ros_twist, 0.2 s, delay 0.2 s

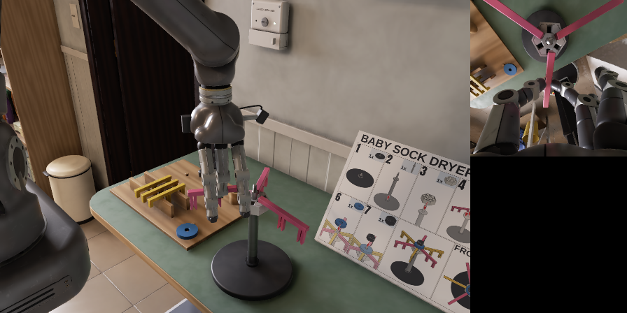R 453 -31 1082, -4 -6 -100, -52 -85 7, 6, tips 0 -17 175, 30 94 176, 0 13 177, -30 96 176. Base. Camera -2 -524 1497, 63 62 -46, 70 -71 1

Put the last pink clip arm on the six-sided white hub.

twist: {linear: {x: 0.003, y: -0.003, z: -0.026}, angular: {x: 0.06, y: -0.02, z: 0.17}}
gripper: {position: 0.000}
thumb: {thumb_x: 0.000, thumb_y: 0.000, thumb_z: 0.000}
index: {index_x: 0.000, index_y: 0.000, index_z: 0.000}
middle: {middle_x: 0.000, middle_y: 0.000, middle_z: 0.000}
ring: {ring_x: 0.000, ring_y: 0.000, ring_z: 0.000}
cmd_vel: {linear: {x: 0.000, y: 0.000}, angular: {z: 0.00}}
